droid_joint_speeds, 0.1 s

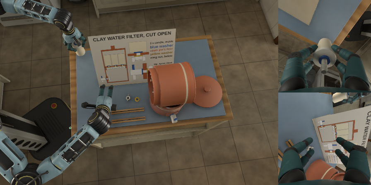R joints -17 63 16 103 102 -61 -47, 474 -360 1015, 47 57 -67, 53 42 73, 58, tips 18 -37 131, 19 37 131, -19 37 131, -19 -37 131. L joints 74 6 -88 62 75 -83 52, 527 -5 944, 0 0 -100, -100 8 0, 32, tips 19 23 130, 19 -24 131, -19 -25 131, -19 24 130. Torso joints 794. Base. Camera 393 -693 1941, 20 25 -95, 76 -65 0

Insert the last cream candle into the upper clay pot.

[0.00, -0.01, -0.01, -0.01, 0.00, 0.00, -0.02, 0.48, 0.000, 0.000, 0.000, 0.000, 0.000, 0.000, 0.000, 0.000, 0.000, 0.000, 0.000, 0.000, 0.18, 0.88, 0.03, 1.00, 0.21, -0.17, -1.10, 0.85, 0.000, 0.000, 0.000, 0.000, 0.000, 0.000, 0.000, 0.000, 0.000, 0.000, 0.000, 0.000, 0.004, 0.000, 0.000, 0.00]
